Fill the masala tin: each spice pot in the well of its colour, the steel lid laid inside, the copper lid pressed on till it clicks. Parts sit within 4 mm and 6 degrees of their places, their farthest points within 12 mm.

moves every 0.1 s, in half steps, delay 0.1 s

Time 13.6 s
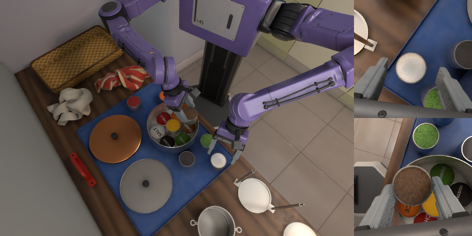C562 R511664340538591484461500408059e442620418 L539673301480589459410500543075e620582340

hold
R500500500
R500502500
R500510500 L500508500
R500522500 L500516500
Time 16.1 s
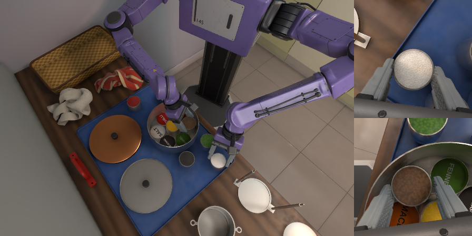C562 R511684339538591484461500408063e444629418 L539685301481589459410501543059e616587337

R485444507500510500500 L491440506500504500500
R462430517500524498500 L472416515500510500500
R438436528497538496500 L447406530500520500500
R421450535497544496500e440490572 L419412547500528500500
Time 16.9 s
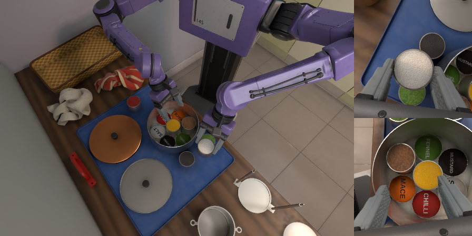C562 R495670346533590472435500424075e431625432 L523665310474589463420501560059e611578340

R402500542497550496500 L373496572500540502500
R402500542495550497500 L373498574500540502500
R402498542495550497500 L375500574500540502500
R400498543496550499500 L377500573500540502500e403510503
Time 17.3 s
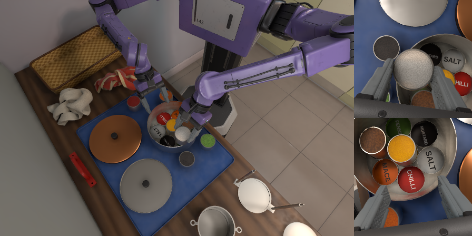C562 R479670352525589461416500445075e425625447 L503664321466589470435501576059e596577338

R400502543496550499500 L390504565500538502500e412514506
R402506544496550499500 L408506553500532502500
R411510539496544499500 L435508536500522502500
R430514531498536498500 L465504521
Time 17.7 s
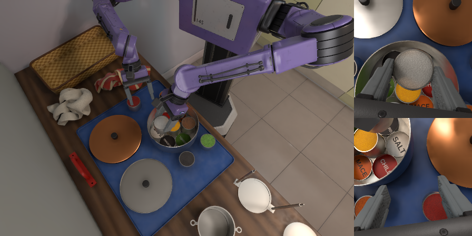C562 R463670359514587453404500471075e421625462 L484665331461589478453500588059e582579339

R453514521498526500500
R476510511e501506518
Re501508508 L500500500
hold
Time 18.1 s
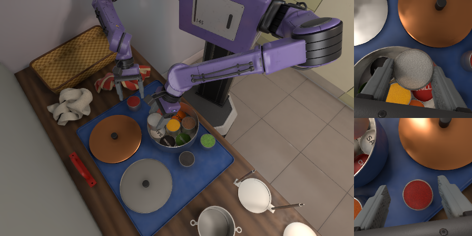C562 R453672363506586450401500488075e421624469 L480665334459589481457500590059e578580339

hold
hold
R500508500 L502514500
R500518500 L502530500500498500500
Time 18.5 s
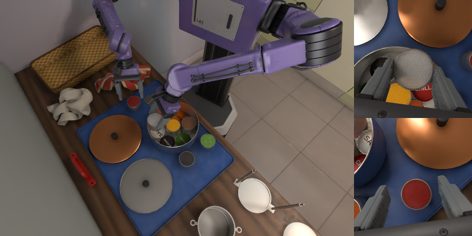C562 R453673363506587450401500488075e421625470 L480665334459589481457500590059e578580339

R500530500 L502558502
R500536500 L500576500
R500538500 L500580500
R500536500 L500572500
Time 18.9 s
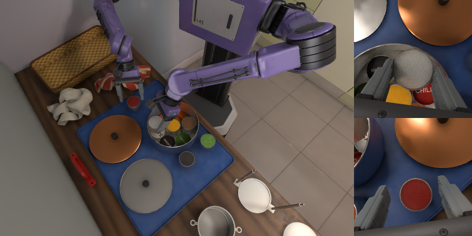C562 R453676363506587450401500488075e421626470 L480673334459589480457500590059e576583338

R500530500 L502556502
R500520500 L502540502
R500512500
L500510500
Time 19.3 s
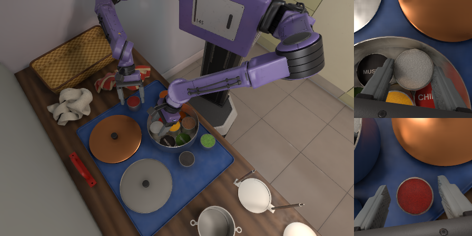C562 R453682363506587450401500488075e422628470 L480683334459589480457500590059e573588337

hold
hold
R500500500500500500471 L500502500500500500510
L500502500500500500507
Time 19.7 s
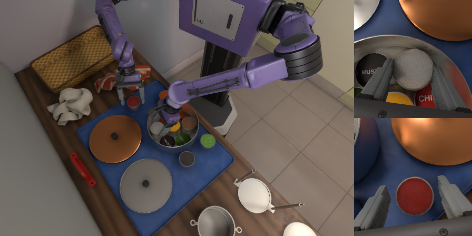C562 R453682363506587450401500488075e422628469 L480684334459589480457500590059e572589337

hold
hold
R500496500 L500496500
R500482500 L504478499
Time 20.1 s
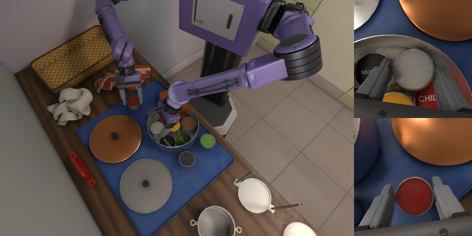C562 R453682363506587450401500488059e422628469 L480684334459589480457500590066e572589337

R502460500 L514456497500498500500
R513432494500496500500 L545438488502490498500
R528412487500488500500 L580432479502482498500
R554408474500478500500 L611444472501474496500
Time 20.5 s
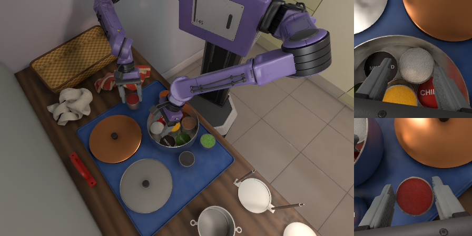C562 R454676363506587450401500487059e421626469 L484678333460589479454500589066e576586337

R578418461500468500500e502486435 L630460466501470496503e609454505
R597438452500462500500e507496415 L642478464503468495500e615466507
R608458446500460498500 L644490464503468495500
R612476445500460498500 L646498463503468495500
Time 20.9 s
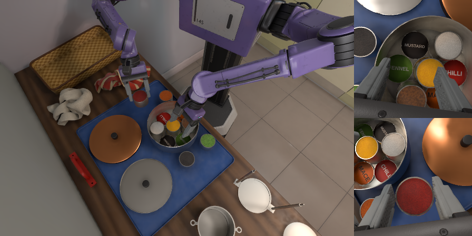C562 R466663357515587452404500471059e421623460 L504671328465590474441500580069e592578338

R610490447500462500500 L640504466503468495500
R593500454500468500500 L619510472504472497500
R573506464500474500500 L594514479502478498500
R543506480 L557514488502486498500
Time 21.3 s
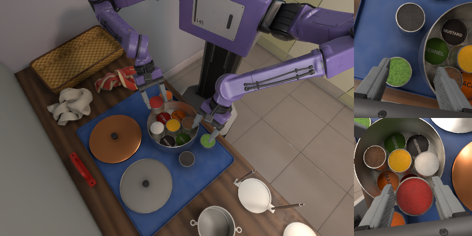C562 R483661348524587457412500452059e425623445 L525671322471591470428500570069e611578340

R521502490
L510504498
hold
R500500500
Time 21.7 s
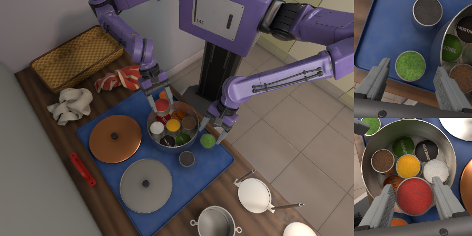C562 R487662347526587458415500448059e427624440 L530673321473591470425500566069e617579341

hold
hold
R500510502 L500506500
R502522502 L502516500
R502542502 L502526500
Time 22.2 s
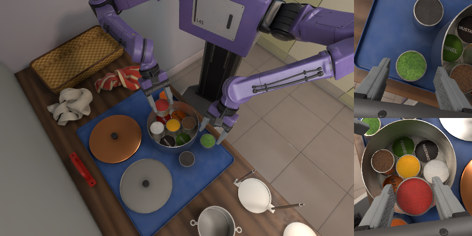C562 R487662346526587458415500448059e427624440 L531673321473591469425500566069e617579341

R500558500 L502534500
R500570500 L502538500
R500570500e505538507 L500538502
R500562502 L500536502
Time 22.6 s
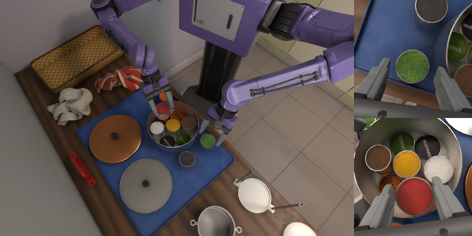C562 R487671346526587458415500448059e427627441 L531678321473591470425500566069e616581339

R500550502 L500530502
R500536502498500500500 L500524500
R500526500 L500516500
R500514500
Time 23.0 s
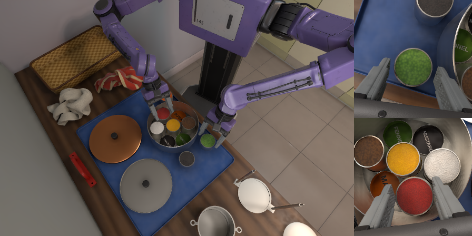C562 R487680347526587458415500448059e428632441 L531683321473591470425500566069e613583338

hold
hold
R500502500500500500510 L500500500500500500477
R500502500500500500504
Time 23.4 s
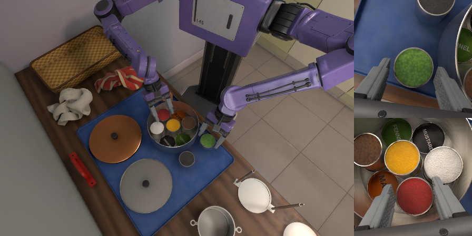C562 R487681347526586457415500448059e428633442 L531684321473591469425500566069e613584337

hold
hold
R500496500 L500498500
R500478502 L500480500
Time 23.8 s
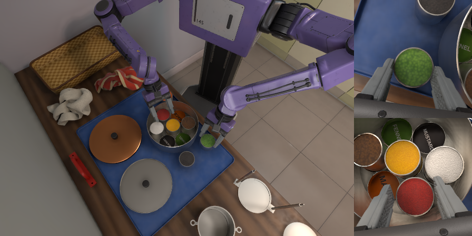C562 R487682347526586457415500448063e428633442 L531684321473591469425500566059e613584337

R501458504500502500500 L500456500
R500446512498514498500 L498422500
R500444522495528497500 L496398503500496500500
R500452533495538497500 L487398504500486500500
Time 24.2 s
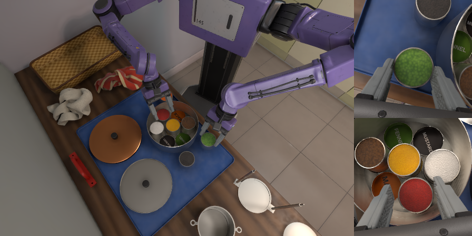C562 R487677347526586456414500449063e428631442 L531679321473591470425500566059e615581339

R501462540493544497512 L474412505500472500500
R500476545493546497500 L464438504500462498500
R500488547493548497500 L456462504500456500500
R499496551493548497500 L452480507500454500500e413468504
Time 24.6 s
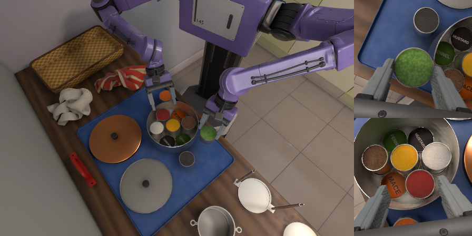C562 R487670353516584449405500470075e425629446 L528664321477591466418500557059e615575343

R499500551494548499500 L449492509500452500500e407476501
R500502553492548499500e498508513 L449496509498452500500e405482503
R500504553492548501500e501508506 L447500510498452500500e407492503
R499506551492548499500 L447502510498454502500e409496504
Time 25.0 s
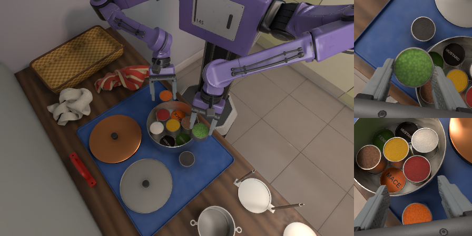C562 R487669361502582443400500497075e424629450 L520662322487591462406501533059e600570343

R499510549492546501500 L449504509500454502500
R499514539494538501500 L451506509500454502500
R499516529496530501500 L453508511500456500500
R501512516498518500500 L461512509500462500500
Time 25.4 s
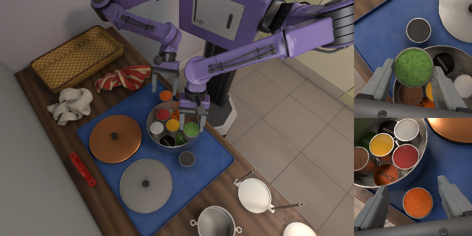C562 R487671369487579441402500522075e425630450 L512662324497591459400500507059e586570343

R499506508498510500500 L471514507500470500500
L485510505
hold
hold
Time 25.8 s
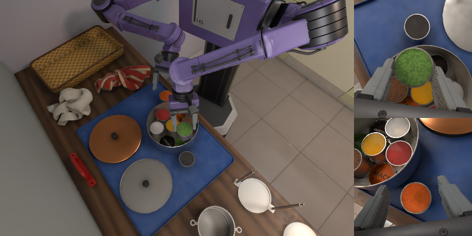C562 R486672371482579441405501530075e425630448 L506664325505591460401500488059e576572344

hold
L500500500500498500500
hold
hold
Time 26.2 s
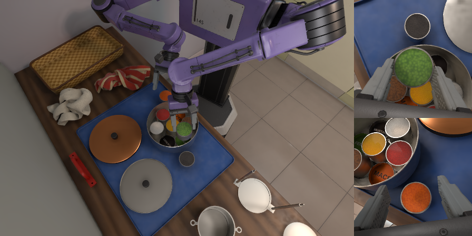C562 R487672371482579441405501530075e425630448 L506664325505591460401500487059e576572344

L498510500
L498522500
L498542500
L498558500
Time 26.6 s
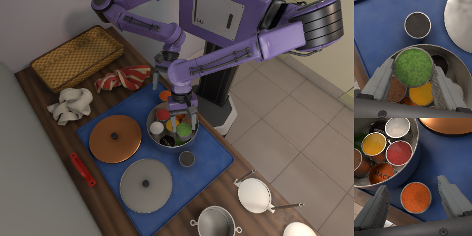C562 R487672371482579441405501530075e425630448 L506666325506591460401500487059e575573344

L500566500
L500568500
L500560500
L500550502
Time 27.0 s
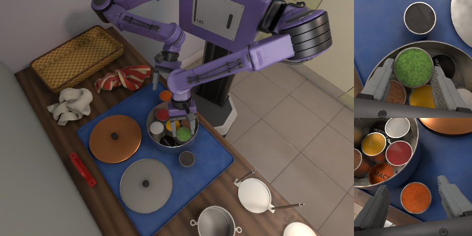C562 R486672371482579441405501530075e425630448 L506677325506591460401500487059e572578342

L500536502
L502526502
L500514500
hold
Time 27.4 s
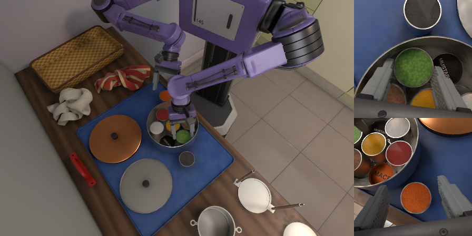C562 R486672371482579441405501530075e425630448 L506683325506591460401500487059e569582341

L500502500500498500500
hold
hold
hold
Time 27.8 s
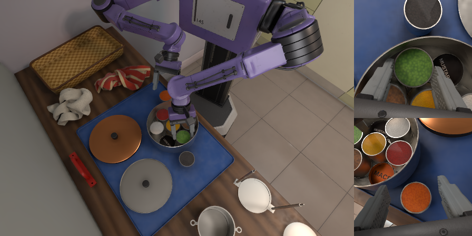C562 R487672371482579441405501530075e425630448 L506683325506591460401500486059e569582341

L500502500500500500510
L500502500500500500504
L502492500
L502470500
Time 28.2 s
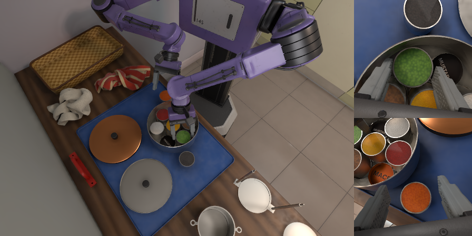C562 R486672371482579441405501530075e425630448 L506683325506591460401500486063e569583341

L500440500500502500500
L500408500498504500500
L501390486496506499500
L503386463494510499500e545444522
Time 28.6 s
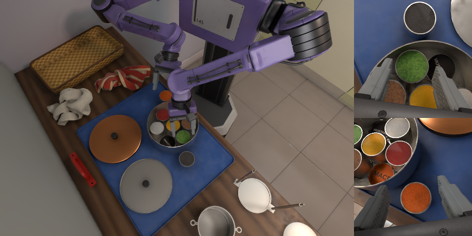C562 R486672371482579441405501530075e425630448 L506674325505591459401500487063e572578342

L510414431492512499512e541462513
L513460402492512499500
L515510394492512499500
L514548400492512499500
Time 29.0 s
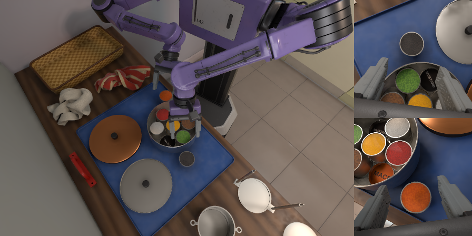C562 R487672371482578441405501530075e425630448 L507661314503589455400500494075e579572344

L512570421492512499500
L508578442492510499500
L505578462494510499500
L502572479
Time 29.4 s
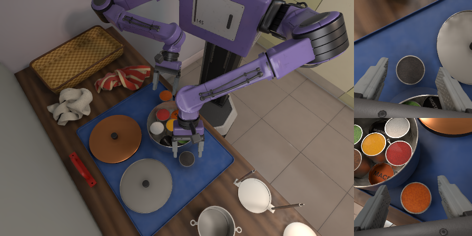C562 R487672371482579441405501530075e425630448 L509672301501587451400500500075e579578340

L500560490496504501500
L501548496
L500532500
L500518502
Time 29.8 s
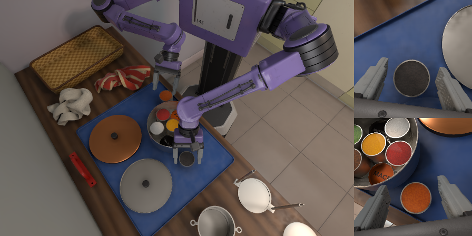C562 R486672371482579441405501530075e425630448 L509681299500587450400501502075e577584338

hold
hold
hold
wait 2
L498498500502502500471
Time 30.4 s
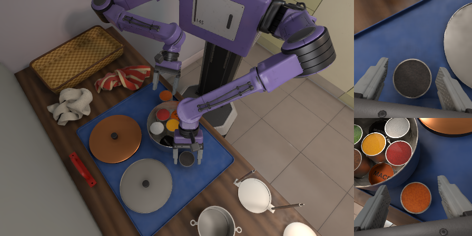C562 R487672371482579441405501530075e425630448 L509683299499586450400500502075e576585337

hold
hold
hold
L500496500
L500482500
